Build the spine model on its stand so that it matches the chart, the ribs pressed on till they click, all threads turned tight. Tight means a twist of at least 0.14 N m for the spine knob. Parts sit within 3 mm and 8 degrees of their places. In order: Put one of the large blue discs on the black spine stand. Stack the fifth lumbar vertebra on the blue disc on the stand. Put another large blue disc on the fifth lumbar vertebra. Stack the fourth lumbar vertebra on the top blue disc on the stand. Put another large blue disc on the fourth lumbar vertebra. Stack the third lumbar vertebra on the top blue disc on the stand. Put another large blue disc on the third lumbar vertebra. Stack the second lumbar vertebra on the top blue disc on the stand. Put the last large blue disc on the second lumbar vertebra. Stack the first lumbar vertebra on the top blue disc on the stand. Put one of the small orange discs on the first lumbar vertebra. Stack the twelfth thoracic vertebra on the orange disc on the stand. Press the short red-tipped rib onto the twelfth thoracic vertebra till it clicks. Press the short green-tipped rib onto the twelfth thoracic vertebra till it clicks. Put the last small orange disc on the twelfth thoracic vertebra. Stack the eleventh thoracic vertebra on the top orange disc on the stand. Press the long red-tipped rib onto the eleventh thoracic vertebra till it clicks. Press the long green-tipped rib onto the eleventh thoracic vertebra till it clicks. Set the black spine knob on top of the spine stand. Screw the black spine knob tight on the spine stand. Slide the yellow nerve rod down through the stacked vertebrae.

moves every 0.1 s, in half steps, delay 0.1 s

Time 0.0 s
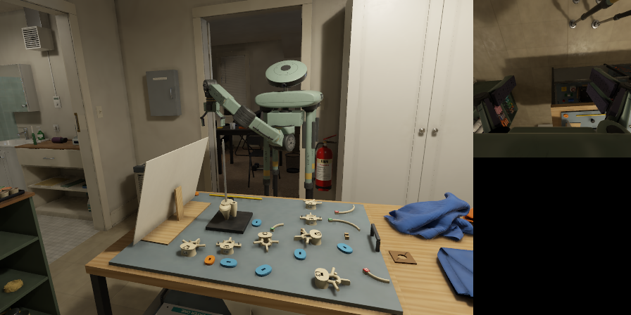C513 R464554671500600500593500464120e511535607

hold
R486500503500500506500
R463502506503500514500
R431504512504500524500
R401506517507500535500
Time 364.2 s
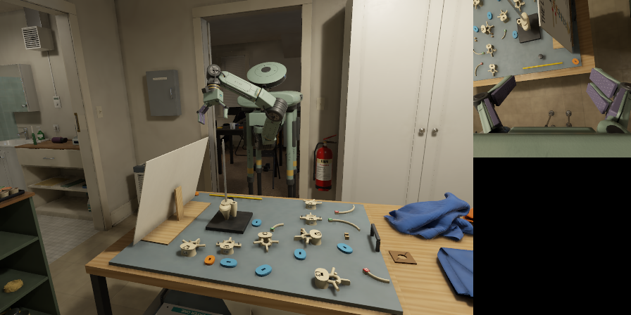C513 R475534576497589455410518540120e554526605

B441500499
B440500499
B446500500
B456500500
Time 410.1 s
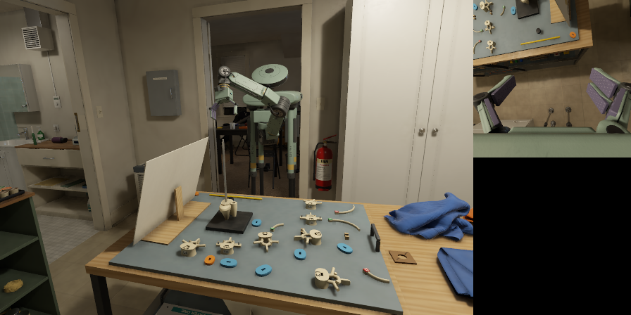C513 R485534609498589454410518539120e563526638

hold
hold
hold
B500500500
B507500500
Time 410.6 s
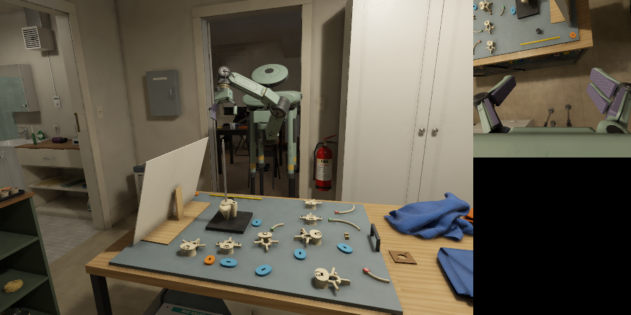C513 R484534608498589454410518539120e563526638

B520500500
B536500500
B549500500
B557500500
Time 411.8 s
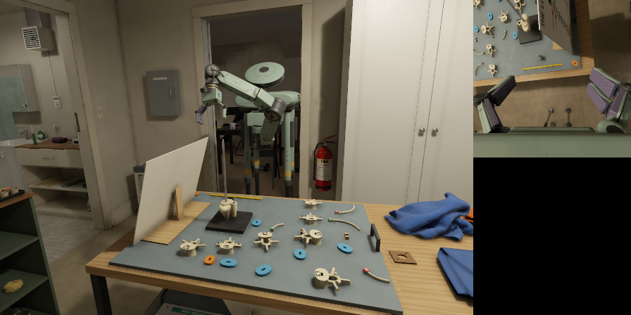C513 R472534570498589455410518539120e550526600

hold
hold
hold
B500500500
B494500500
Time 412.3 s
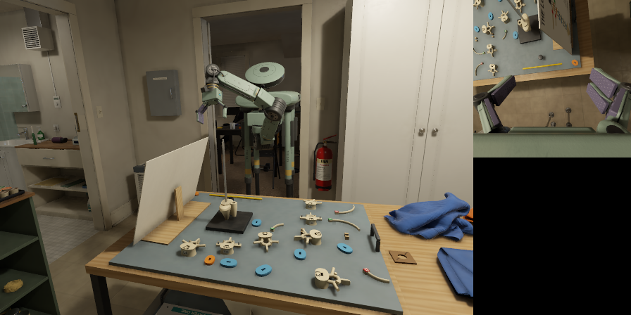C513 R472534571498589454410518539120e551526601

B481500500
B464500500
B451500500
B443500500
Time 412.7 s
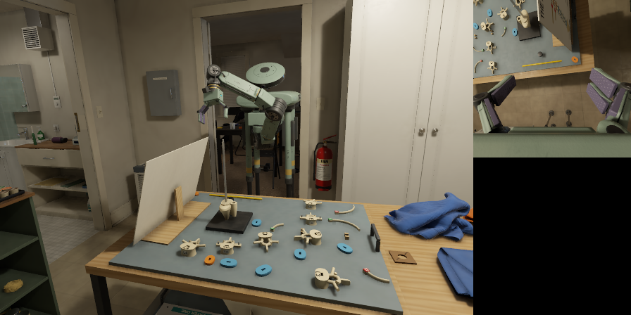C513 R475534580498589455410518539120e554526612

B440500499
B444500499
B452500500
B466500500
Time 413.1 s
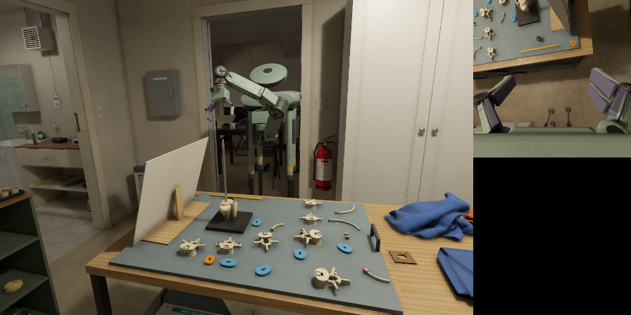C513 R482534603498589454410518539120e561526634

B482500500
hold
hold
hold
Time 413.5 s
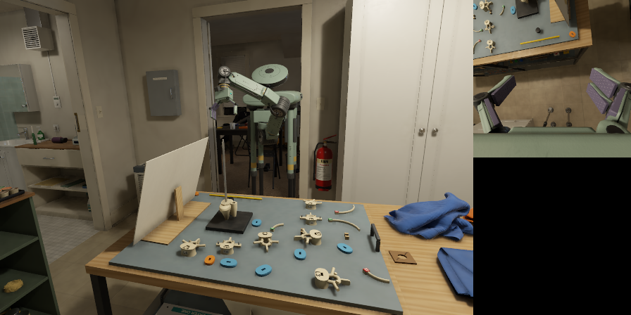C513 R484534609498589454410518539120e563526639

hold
hold
hold
hold
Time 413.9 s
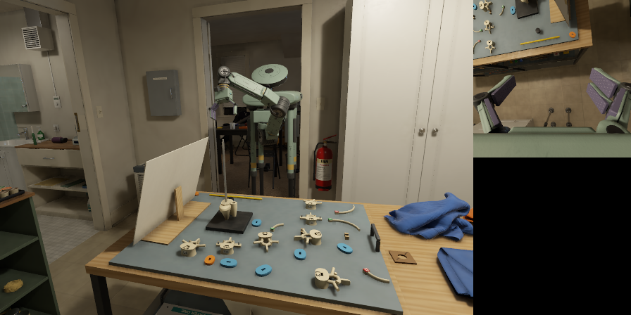C513 R484534609498589454410518539120e563526639

B505500500
B516500500
B532500500
B547499501
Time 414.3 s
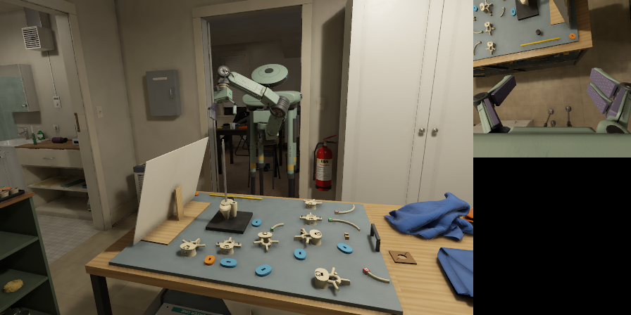C513 R482533604498589454410518539120e561526633

B556499501
B560499501
B558500501
B551500501
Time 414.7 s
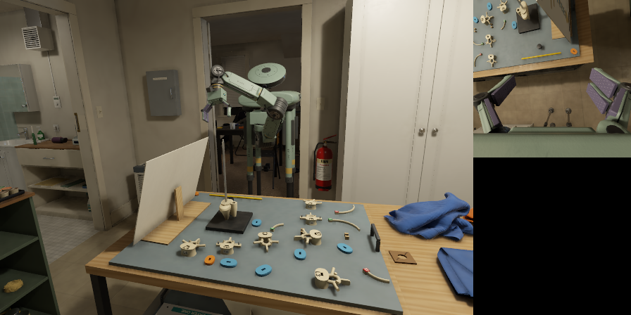C513 R475534581498589454410518539120e554526611

B538500500
B522499500
hold
hold
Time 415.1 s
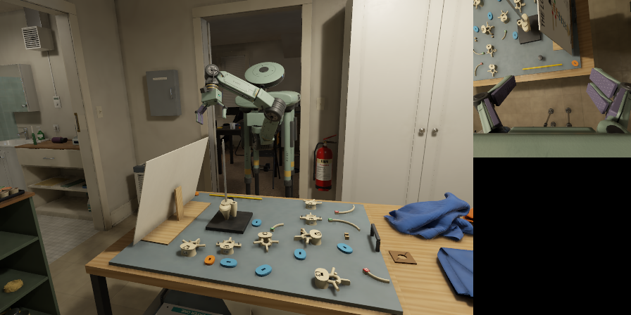C513 R471534570498589455410518539120e550526600

hold
hold
hold
hold
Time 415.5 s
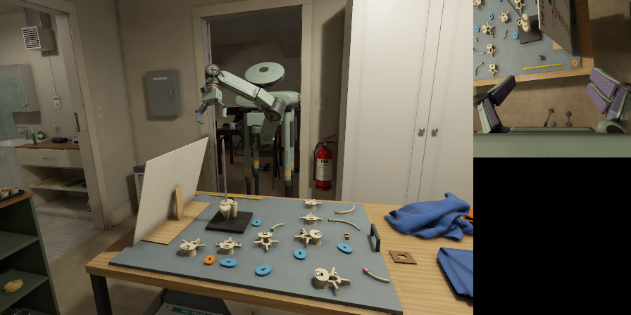C513 R472534571498589454410518539120e550526601

hold
B497500500
B486500500
B471500500
B456500500
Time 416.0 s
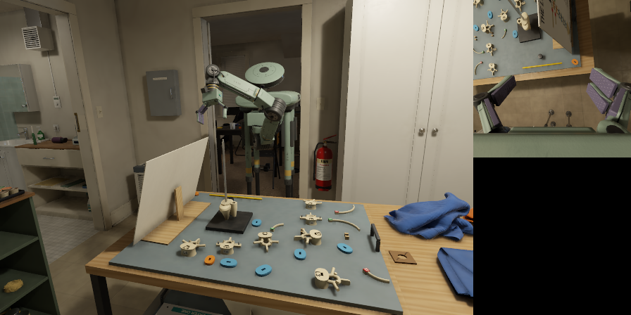C513 R473535575498589455410518539120e552527606

B446500500
B441500500
B442500501
B448500501
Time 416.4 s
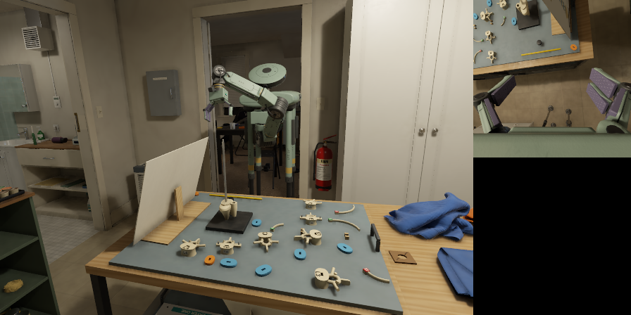C513 R481534598498589454410518539120e559526628

B461500500
B477500500
hold
hold
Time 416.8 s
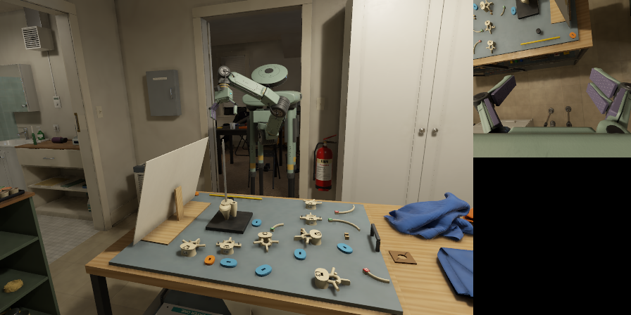C513 R485534609498589454410518539120e563526638

hold
hold
hold
hold
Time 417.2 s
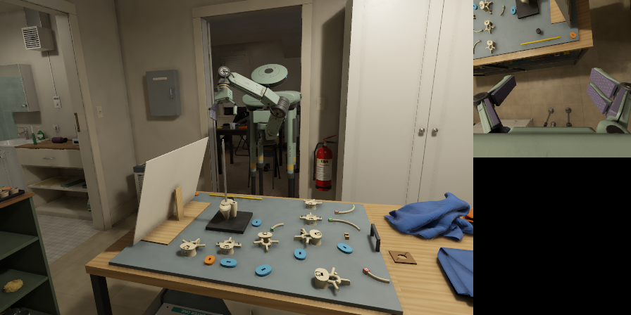C513 R484534608498589454410518539120e563526638

hold
B503500500
B512500500
B527500500
B543500500
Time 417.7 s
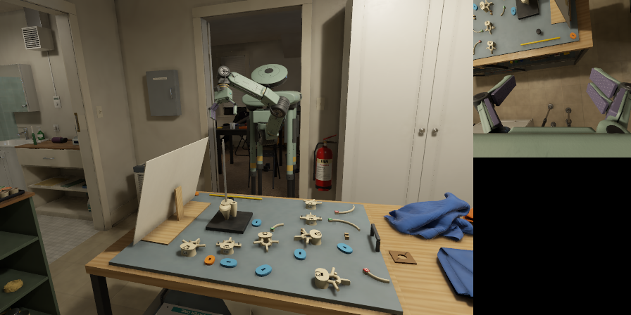C513 R484534606498589454410518539120e561526634

B554500500
B559499500
B558499500
B552500500
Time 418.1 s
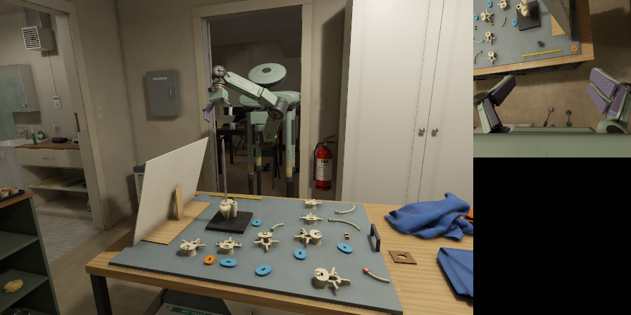C513 R477534584498589454409518539120e554526612

B541500500
B525500500
hold
hold
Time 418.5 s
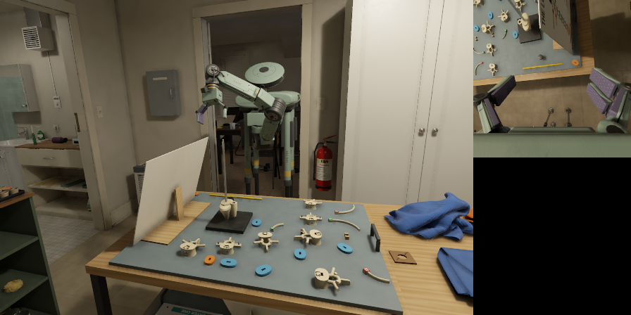C513 R472535569498589455410518539120e550526600

hold
hold
hold
hold
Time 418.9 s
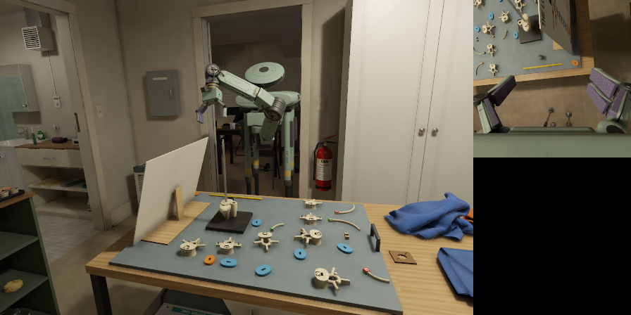C513 R472534571498589454410518539120e550526601

hold
B498500500
B489500500
B474500500
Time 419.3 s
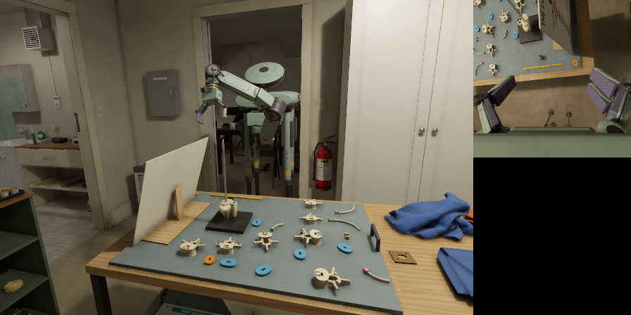C513 R472534571498589454410518539120e550526601

B459500500
B447500500
B442500500
B441500500
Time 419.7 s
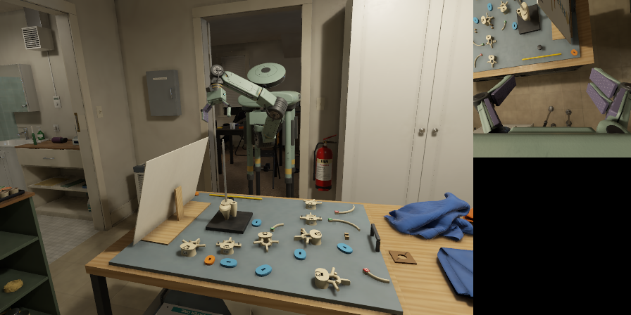C513 R478534591498589454410518539120e557526621

B447500500
B457500500
B472500500
B488500500
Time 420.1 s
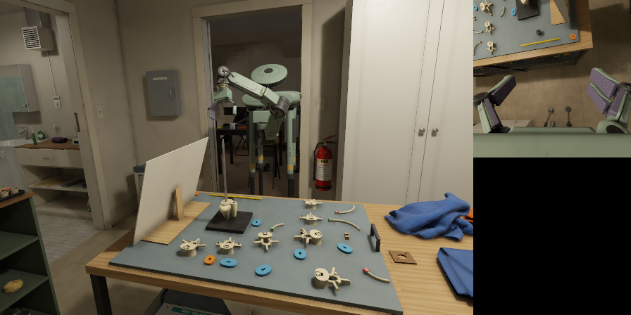C513 R484533609498589454410518539120e563526639

hold
hold
hold
hold
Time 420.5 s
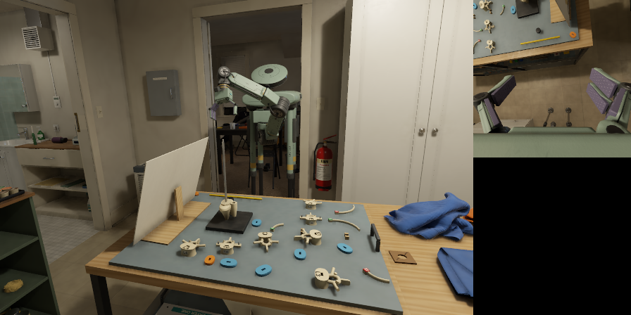C513 R484534609498589454410518539120e563526639

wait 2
B501500500
B509500500
B522500500
B538500500
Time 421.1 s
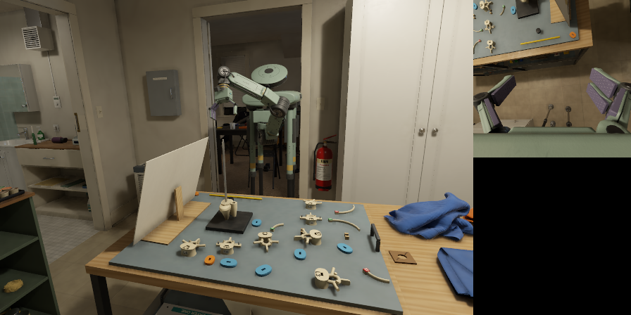C513 R484534608498589454410518539120e562526638

B551499500
B558499500
B559499500
B555500500
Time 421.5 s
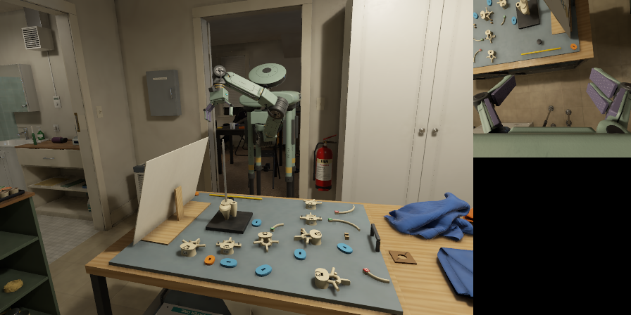C513 R478534590498589454409518539120e557526620

B545500500
B531500500
B516500500
hold
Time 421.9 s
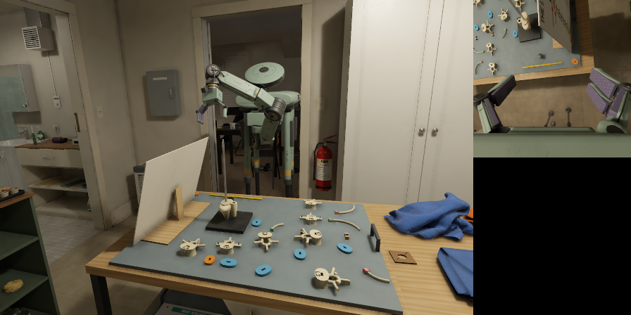C513 R472534571498589455410518539120e550526602

hold
hold
hold
hold
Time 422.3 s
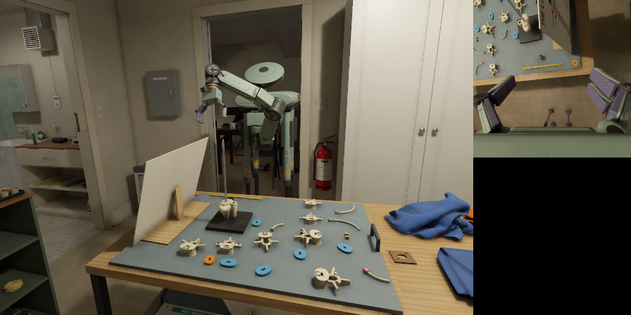C513 R472534571498589454410518539120e550526601

hold
B500500500
B494500500
B481500500
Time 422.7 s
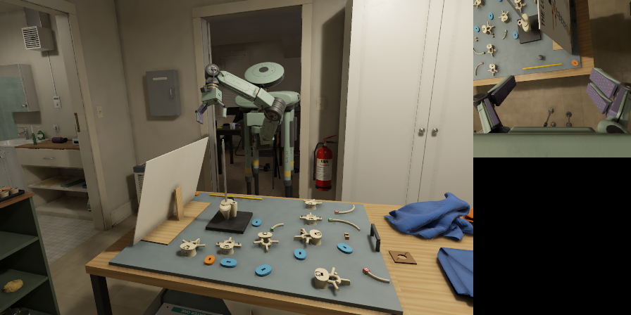C513 R472534571498589454410518539120e550526601

B465500500
B451500500
B443500500
B441500500
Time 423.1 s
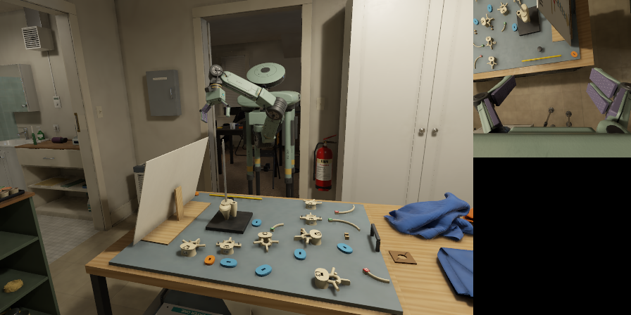C513 R476534585498589454410518539120e554526613

B444500500
B454500500
B465500500
B482500500
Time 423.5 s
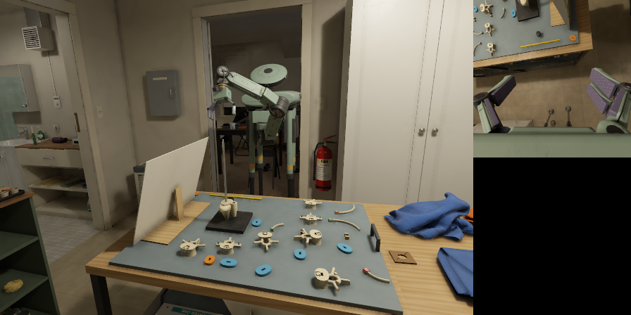C513 R483534607498589454410518539120e561526635

hold
hold
hold
hold
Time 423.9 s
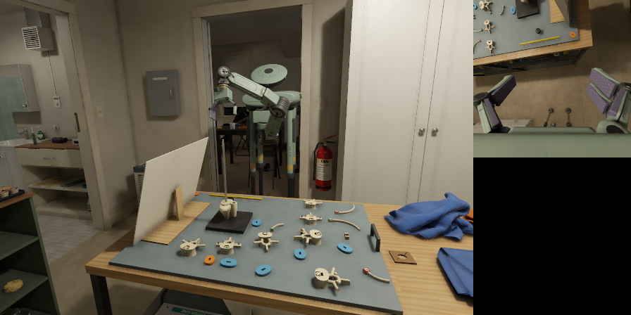C513 R484534608498589454410518539120e562526639

hold
hold
hold
B505500500
B516500500
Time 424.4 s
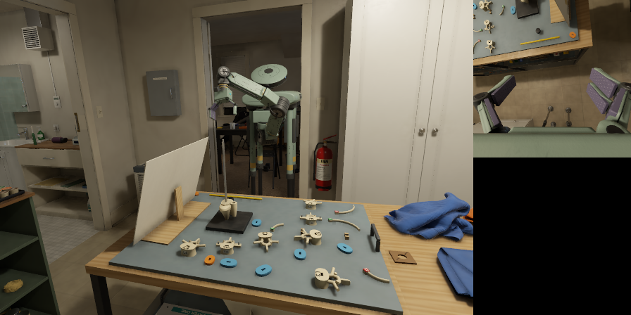C513 R484534609498589454410518539120e562526638

B532500500
B546500500
B557500500
B560499500
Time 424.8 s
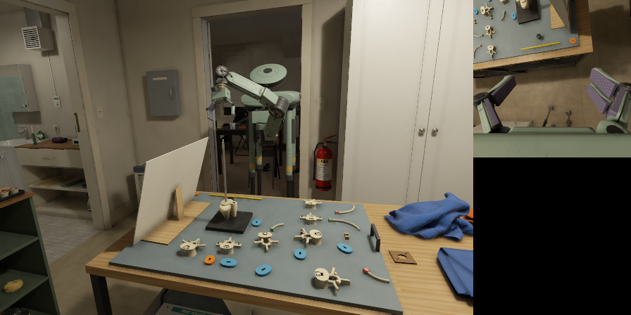C513 R481534598498589454410518539120e559526628

B557499500
B549500500
B537500500
B522500500
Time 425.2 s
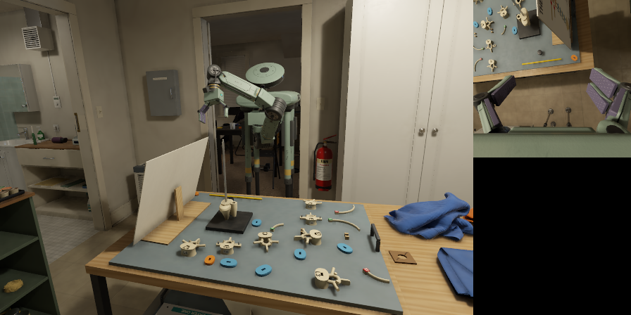C513 R472534574498589455410518539120e550526602

hold
hold
hold
hold
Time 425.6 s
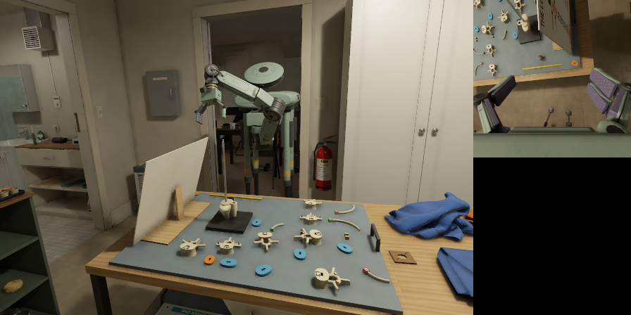C513 R471534571498589454410518539120e550526601

hold
hold
hold
B497500500
